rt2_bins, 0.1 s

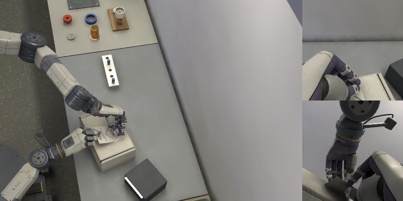R 571 -177 126, 85 18 -50, 49 11 87, 0, tips 15 38 124, 16 53 125, 6 44 66, -10 41 59, -22 41 54. L 661 -180 115, 17 -55 -82, -96 -29 0, 0, tips 15 -42 124, 21 -51 126, 4 -50 125, -12 -50 121, -28 -53 109. Camera 488 -866 1503, 20 49 -85, 97 -25 8

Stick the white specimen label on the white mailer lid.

0 128 128 128 128 128 128 237 128 126 128 128 129 128 128 128 129 128 128 129 127 128 129 125 127 128 128 128 128 255 128 128 128 128 128 128 128 128 128 128 128 128 128 128 128
